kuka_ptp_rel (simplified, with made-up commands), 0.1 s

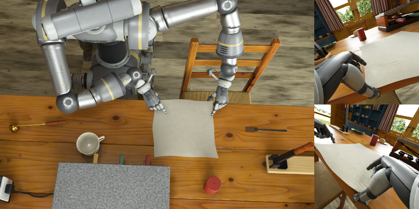R joints 97 -9 -108 111 5 -79 114, 432 284 14, 3 47 -88, 89 38 24, 48, tips 13 -2 104, 13 80 106, 5 37 62, -8 34 56, -18 33 50. L joints 72 114 -99 107 48 32 57, 428 514 10, 26 -37 -89, -97 -14 -22, 48, tips 13 2 104, 13 -81 106, 5 -37 63, -8 -34 56, -18 -33 50. Torso joints 113. Camera 1043 248 1384, -41 1 -91, -3 100 2

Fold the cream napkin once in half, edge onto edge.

R: PTP_REL {A1 -0.11, A2 0.19, A3 1.12, A4 0.00, A5 1.73, A6 0.21, A7 -1.29}
R: GRIP(43.2)
L: PTP_REL {A1 -0.24, A2 0.39, A3 0.49, A4 0.33, A5 -0.21, A6 -0.12, A7 0.38}
L: GRIP(47.5)
